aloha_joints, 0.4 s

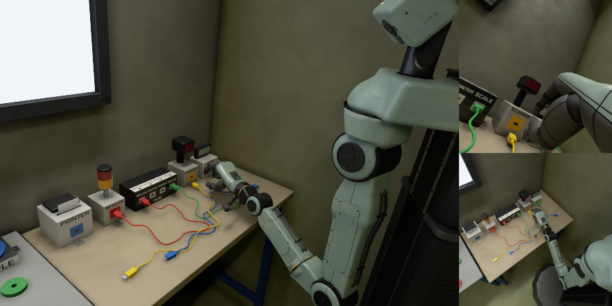R joints 43 -9 122 8 -19 -1, 516 -353 78, 69 -49 -54, 36 -42 84, 14, tips 20 33 149, 21 80 150, 8 52 90, -13 48 80. Torso joints 511. Base. Camera 283 722 666, 14 -91 -40, -98 -19 10
[0.744, -0.159, 2.132, 0.142, -0.333, -0.022, 0.12, 0.020, 0.033, 0.149, 0.021, 0.080, 0.150, 0.008, 0.052, 0.090, -0.013, 0.048, 0.080, 0.511, 0.000, 0.000, 0.000]

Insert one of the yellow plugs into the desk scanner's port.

[0.660, -0.156, 2.131, -0.393, -0.376, 0.581, 0.12, 0.020, 0.033, 0.149, 0.020, 0.080, 0.150, 0.008, 0.053, 0.089, -0.013, 0.048, 0.080, 0.511, 0.000, 0.000, 0.000]
